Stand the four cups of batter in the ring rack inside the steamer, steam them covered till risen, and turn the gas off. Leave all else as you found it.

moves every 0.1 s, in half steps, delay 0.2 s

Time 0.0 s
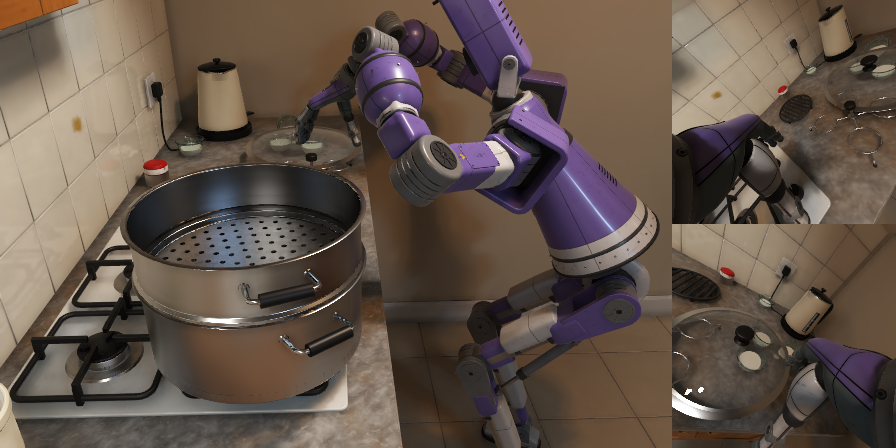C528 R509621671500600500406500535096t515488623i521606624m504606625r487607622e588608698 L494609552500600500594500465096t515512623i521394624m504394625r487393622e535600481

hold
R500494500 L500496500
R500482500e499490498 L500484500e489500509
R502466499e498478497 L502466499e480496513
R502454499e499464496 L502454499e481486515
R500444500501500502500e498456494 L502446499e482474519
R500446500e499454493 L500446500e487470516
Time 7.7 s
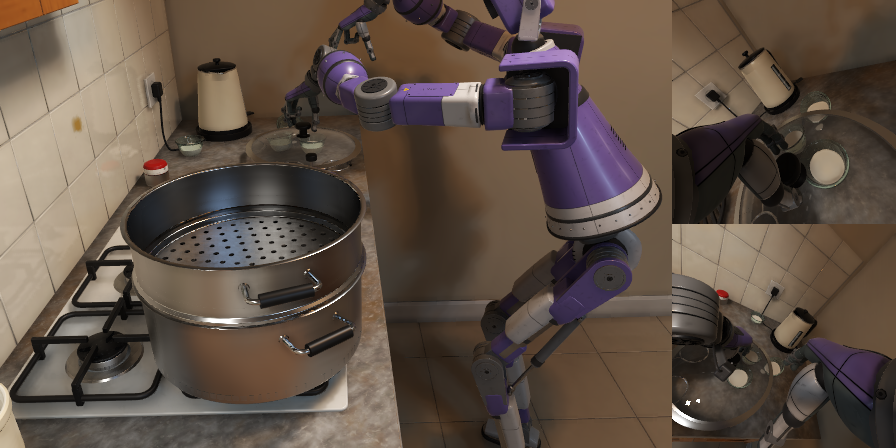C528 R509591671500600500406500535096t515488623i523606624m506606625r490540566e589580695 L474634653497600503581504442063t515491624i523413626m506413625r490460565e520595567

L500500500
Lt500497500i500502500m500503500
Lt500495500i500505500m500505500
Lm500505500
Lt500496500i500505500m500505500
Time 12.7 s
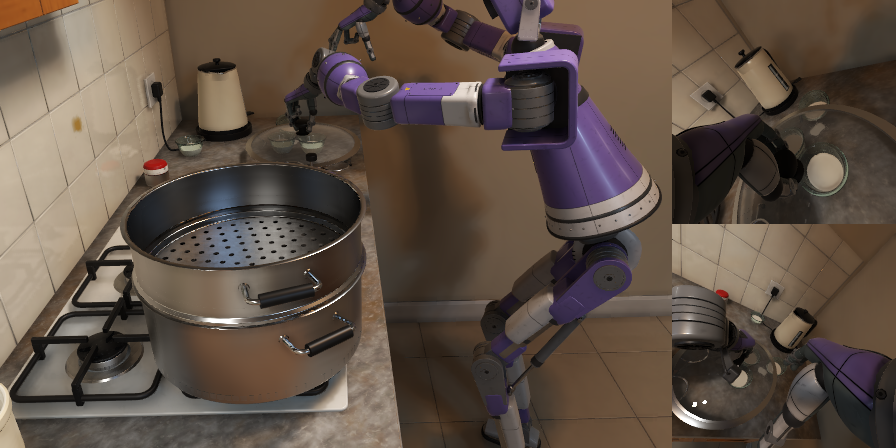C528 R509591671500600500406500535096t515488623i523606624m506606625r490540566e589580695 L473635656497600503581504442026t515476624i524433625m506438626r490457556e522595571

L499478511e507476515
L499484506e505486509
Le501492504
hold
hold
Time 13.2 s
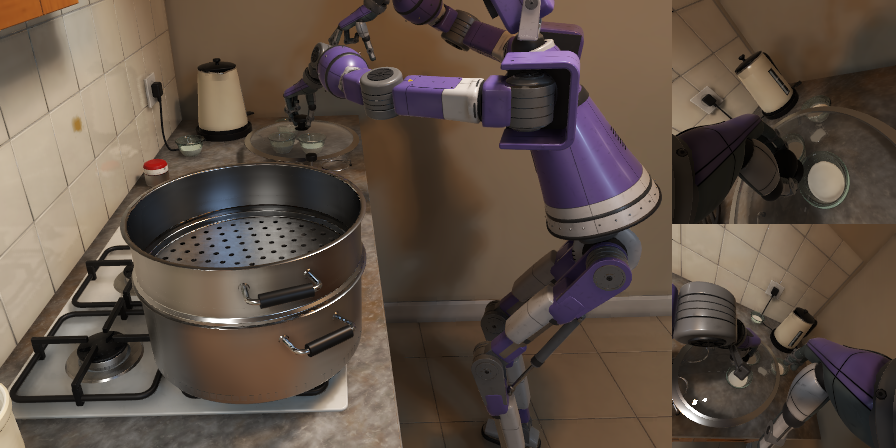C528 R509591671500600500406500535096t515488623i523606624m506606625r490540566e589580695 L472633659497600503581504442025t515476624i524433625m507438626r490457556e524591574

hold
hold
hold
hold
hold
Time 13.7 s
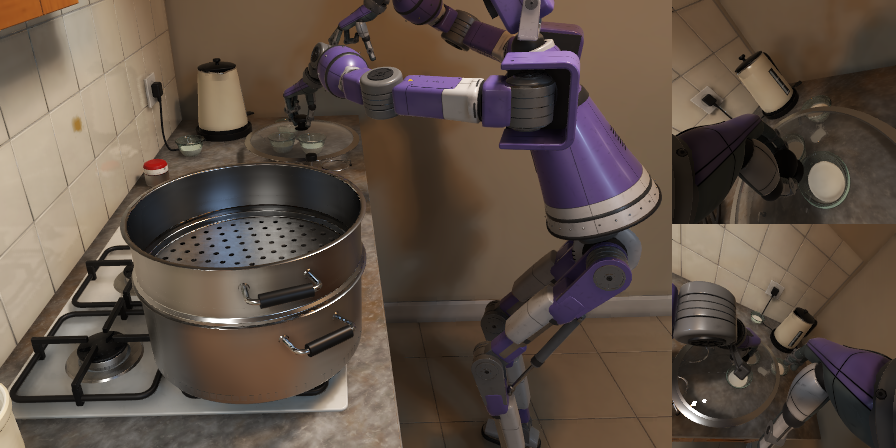C528 R509591671500600500406500535096t515488623i523606624m506606625r490540566e589580695 L472633659497600503581504442025t515476624i524433625m507438626r490457556e524591574

hold
L502480499e499488498
L502466499e497470500
L501444502500500500500e502450503
L500428500499500498500e507444509
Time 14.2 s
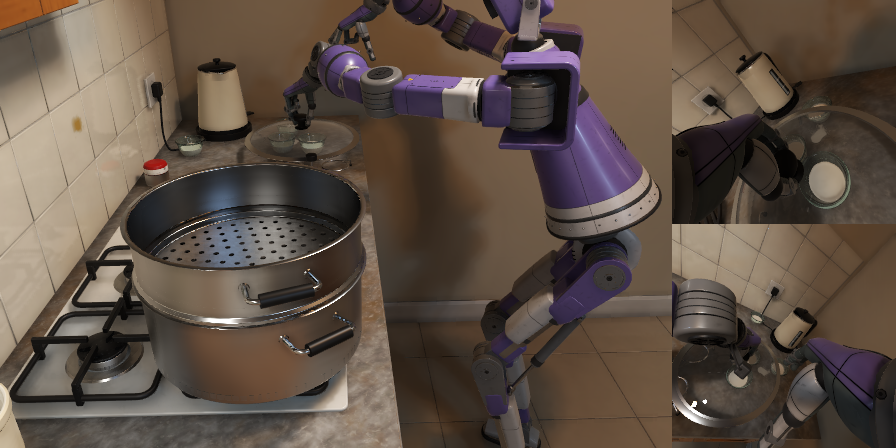C528 R509591671500600500406500535096t515488623i523606624m506606625r490540566e589580695 L472631659497600503581504442025t515476624i524433625m507438626r490457556e524591574

L502408496498500497500e511442517
L503398485495500497500e511442511
L505400458496500498500e491442472
L506412429499500498500e470448427
L504432405
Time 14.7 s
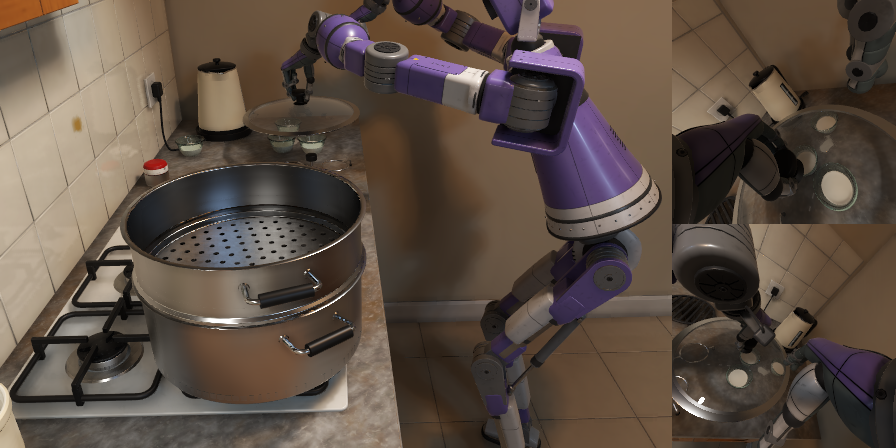C528 R509591671500600500406500535096t515488623i523606624m506606625r490540566e589580695 L472611657499600500581501442025t515476624i524433625m507438626r490457556e525578576

L506442398
L507448393499500498500
L510446396
Re501500502 L510446396e490480403
L510446396e498478407
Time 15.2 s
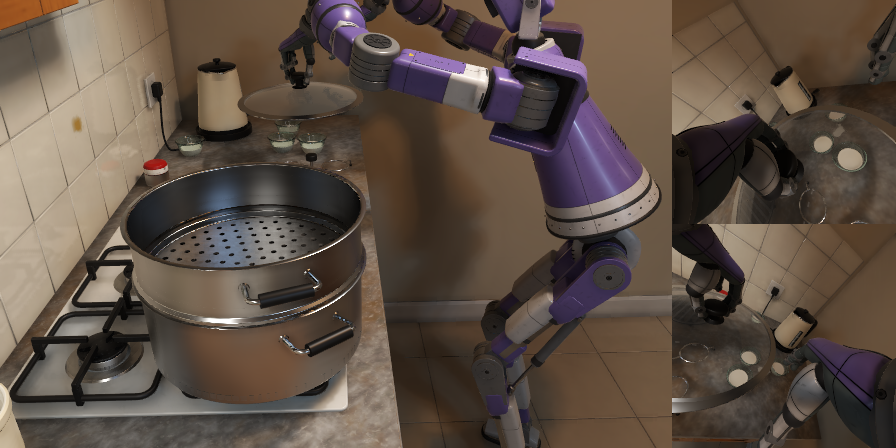C528 R509591671500600500406500535096t515488623i523606624m506606625r490540566e589580695 L474595632500600500581500442025t515476624i524433625m507438626r490457556e517569552

L507446393e503480411
L507444395e509484414
L507448393e513490413
L508444394e518488417
L508448397e523484423
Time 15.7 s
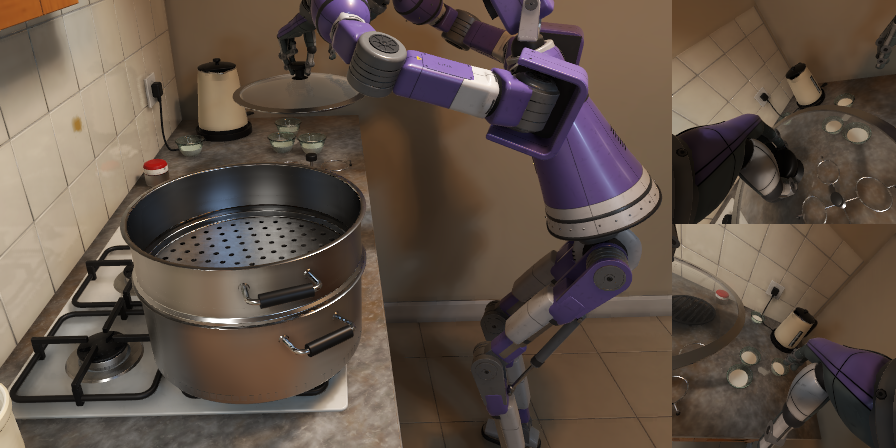C528 R509591671500600500406500535096t515488623i523606624m506606625r490540566e589580695 L476583605500600500581500442025t515476624i524433625m507438626r490457556e517565528

L508450397e527486425
L509452391e529492426
L509460391e530504428
L509460391e530502435
L509464391e533508436
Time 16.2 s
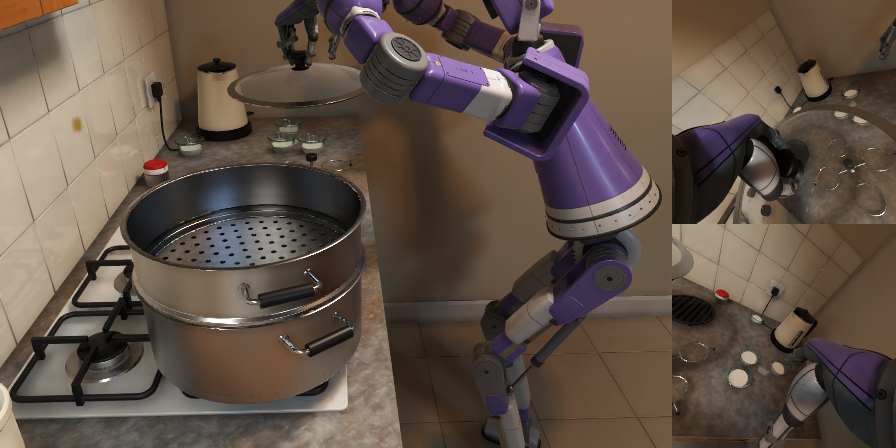C528 R509591671500600500406500535096t515488623i523606624m506606625r490540566e589580695 L478572578500600500581500442025t515476624i524433625m507438626r490457556e523563507

L509468391e534510440
L509470389e537508443
L509478389
L509480389
L509484386
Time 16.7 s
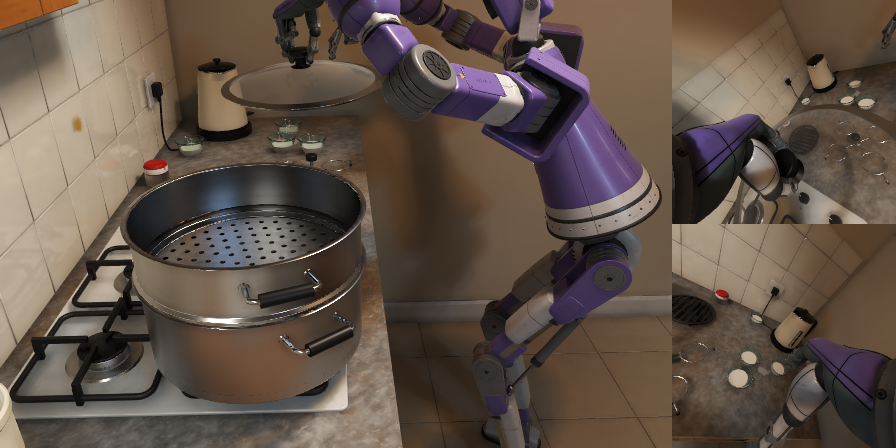C528 R509591671500600500406500535096t515488623i523606624m506606625r490540566e589580695 L481565549500600500581500442025t515476624i524433626m507438626r490457556e532565490

L509486386
L509488391
L508490394
L508490407
L507490425e522500483
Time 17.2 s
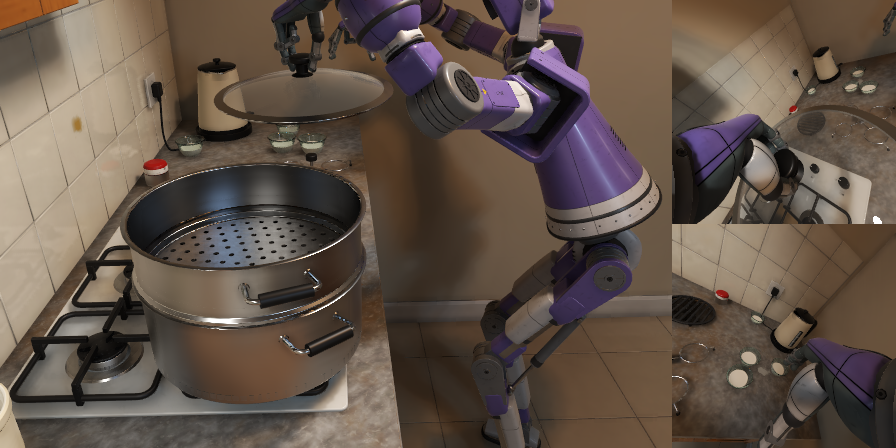C528 R509591671500600500406500535096t515488623i523606624m506606625r490540566e589580695 L483562519500600500581500442025t515476624i524433626m507438626r490457556e541569479

L506492447
L504492463
L502494483
hold
L501494502
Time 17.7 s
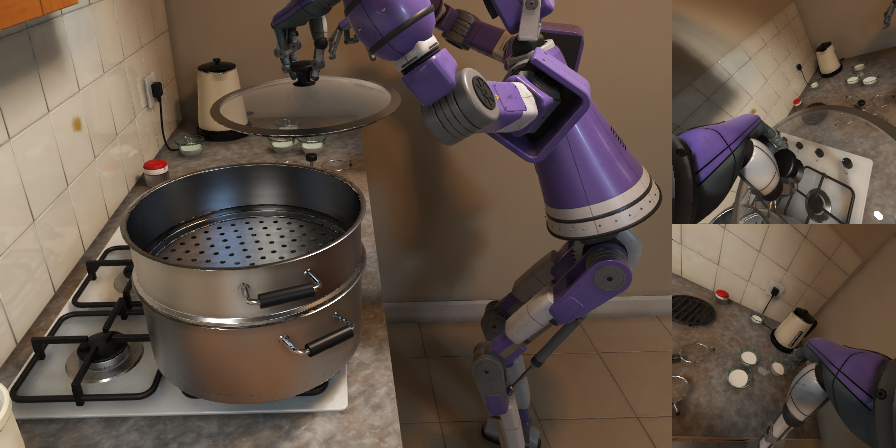C528 R509591671500600500406500535096t515488623i523606624m506606625r490540566e589579695 L484562503500600500581500442025t515476624i524433626m507438626r490457556e546570474

hold
hold
hold
hold
hold
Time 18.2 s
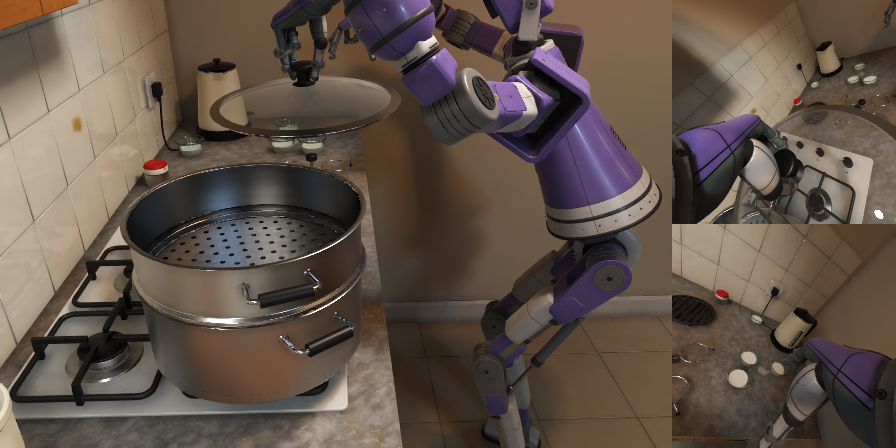C528 R509591671500600500406500535096t515488623i523606624m506606625r490540566e589579695 L484562503500600500581500442025t515476624i524433626m507438626r490457556e546570474

hold
hold
Lt500488497i499507498
hold
hold
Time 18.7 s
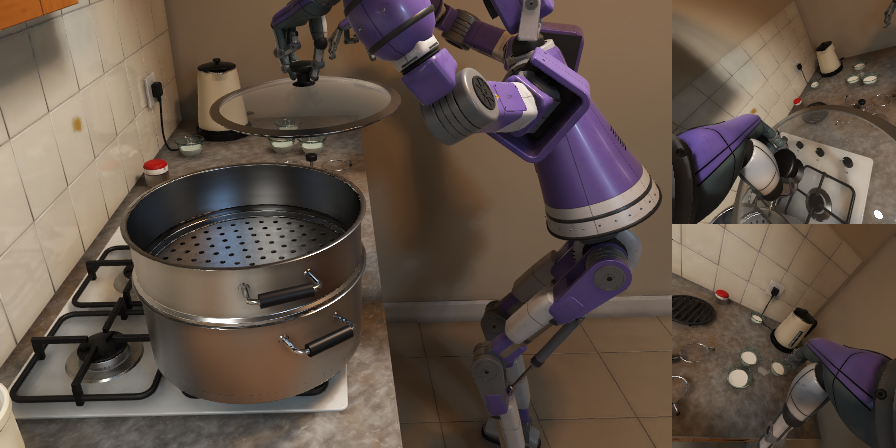C528 R509591671500600500406500535096t515488623i523606624m506606625r490540566e589579695 L484562503500600500581500442025t515476624i524433626m507438626r490457556e546570474

R496506488t500505501i501491501m500494500
R490516475t500511501i501486501m500489500
R480528455t500511501i500486501m500488500 L501496502
R472538438t500513500i500488500m500488500
R465546426t500512500i500488500m500488500
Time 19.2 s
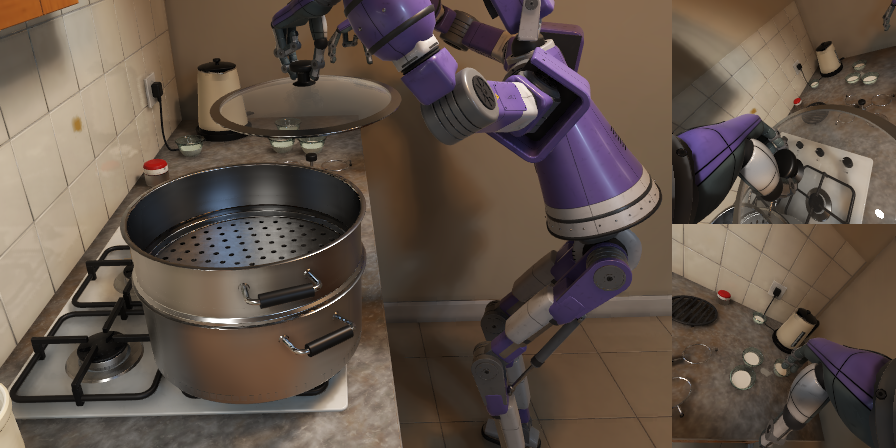C528 R508593668500600500406500535086t515495624i524594626m506599625r490540566e588580694 L484562503500600500581500442025t515476624i524433625m507438626r490457556e546570474

R462550420t500513500i500490500m501488500
R462548420t500506500i500496500m501490500
R464550419t500505500i500497500m500495500
R463550417t500499500i500499500m499500500
R462550420t500507500i500495500m500498500r500500499
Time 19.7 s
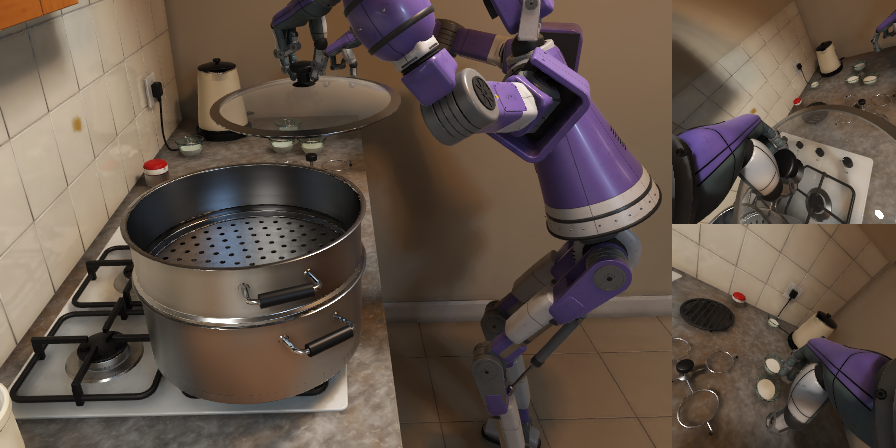C528 R498605648500600500406500535055t515511624i524581626m507581625r490540566e576584687 L484562503500600500581500442025t515476624i524433625m507438626r490457556e546571474

R462550420t500501500i500499500r501500500e449526446
R463550417t500505500i500498500
R464548419t500499500i500502500
R463550417
R466550425t500499500
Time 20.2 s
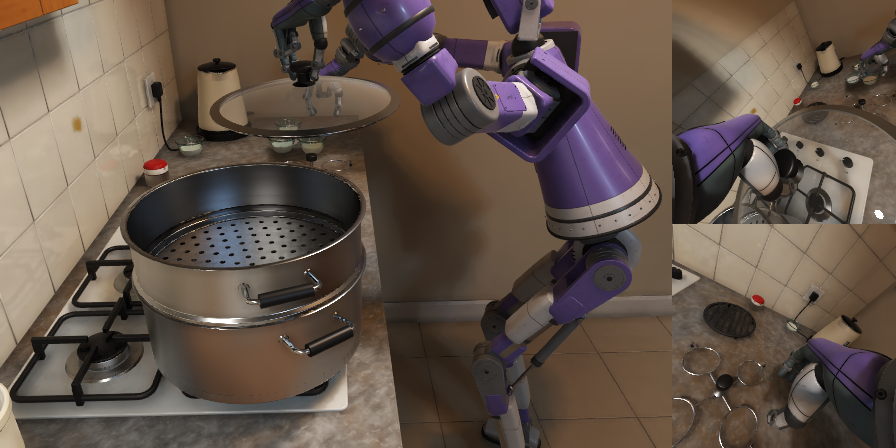C528 R488618626500600500406500535049t515515624i524578626m507579625r491540566e563589673 L484562503500600500581500442025t515476624i524433625m507438626r490457556e546571474

R471550434r499500500
R481542456
R491534479
R496518495
hold
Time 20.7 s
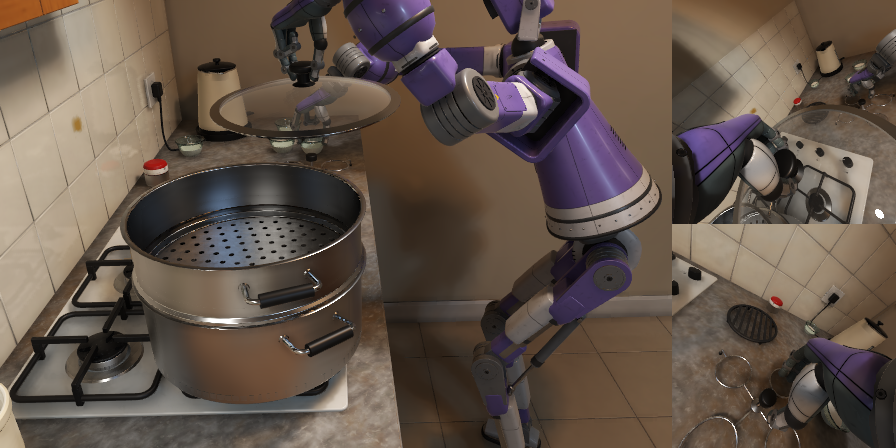C528 R481630610500600500406500535050t515514624i524579626m507579625r490540566e554594658 L484562503500600500581500442025t515476624i524433625m507438626r490457556e546571474

hold
hold
hold
hold
hold
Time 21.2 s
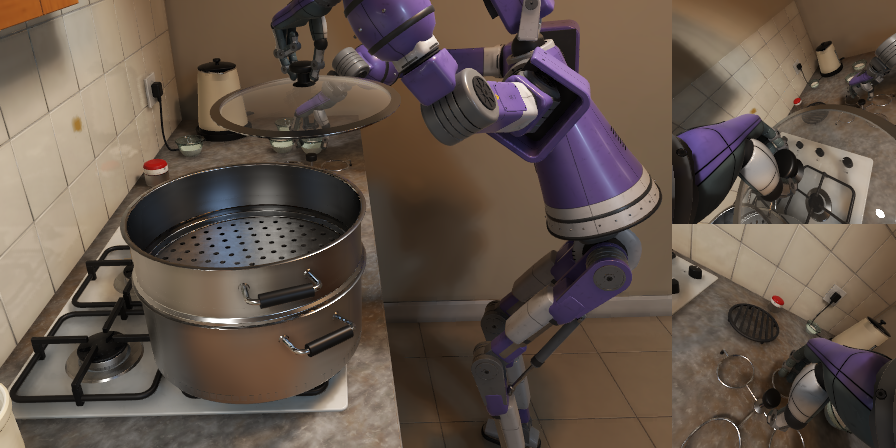C528 R481632610500600500406500535050t515514624i524579626m507579625r490540566e554595657 L484562503500600500581500442025t515476624i524433625m507438626r490457556e546571474

hold
R503510500t500501500i500499500
R503520500
R501528502
R501530502
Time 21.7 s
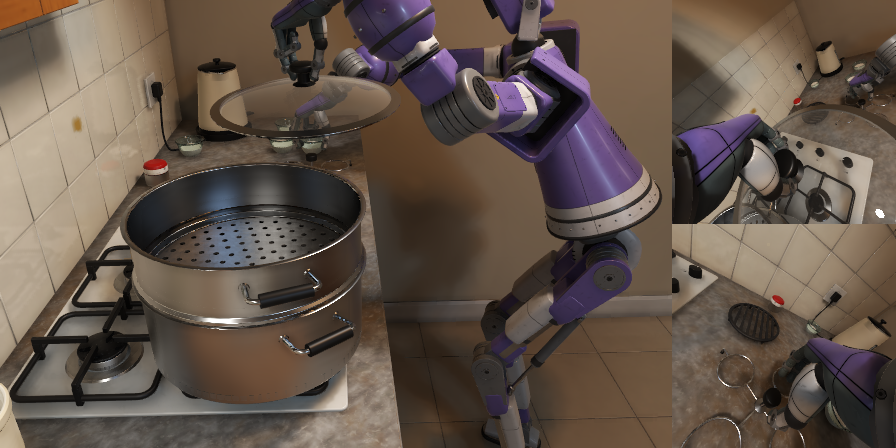C528 R481633610500600500406500535050t515514624i524579626m507579625r490540566e554595658 L484562503500600500581500442025t515476624i524433625m507438626r490457556e546571474

R501530502
R501526502
R501514502 Lt502487497
hold
hold
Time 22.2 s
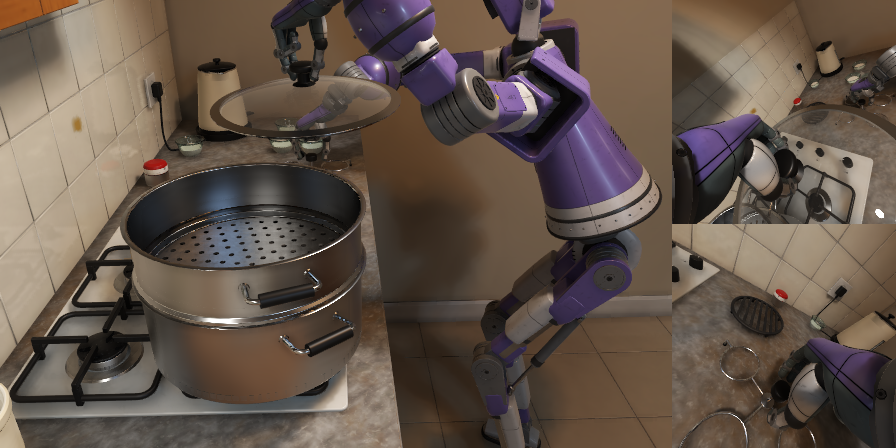C528 R481640610500600500406500535049t515515624i524579626m507579625r490540566e555599658 L484562503500600500581500442025t515476624i524433625m507438626r490457556e546571474

Rt500503500i500497500m500497500
Rt500505500i500494500m500495500
Rm500495500
Rt500504500i500494500m500495500
Rt500504500i500494500m500495500
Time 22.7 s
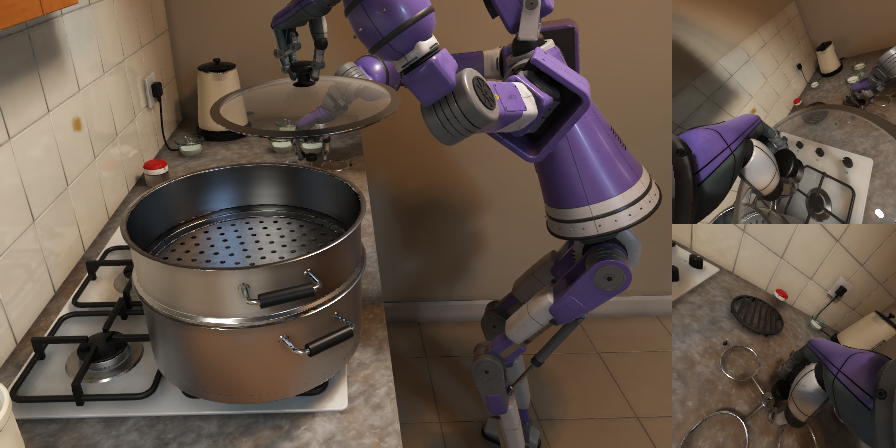C528 R481640610500600500406500535042t515518624i524575626m507576625r490540566e555599658 L484562503500600500581500442025t516476624i524433625m507438626r490457556e546571474

Rt500504500i500494500m500495500
Rt500504500i500494500m500495500
Rt500504500i500499500m500495500 Lt500487498
Rt500504500m500495500
Rt500505500m500495500
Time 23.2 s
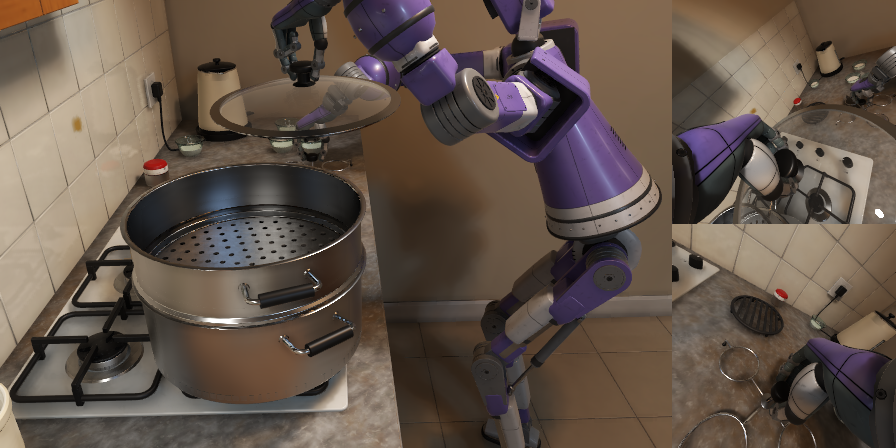C528 R481640610500600500406500535029t515523624i524567626m507568625r490540566e555599658 L484562503500600500581500442025t516476624i524433625m507438626r490457556e546571474

Rt499505500m500499500
Rt500502499i500497499m500498499
Rt500507498i499494499m500495498r500500499
Rt501512496i499492498m499492497r500500497
hold
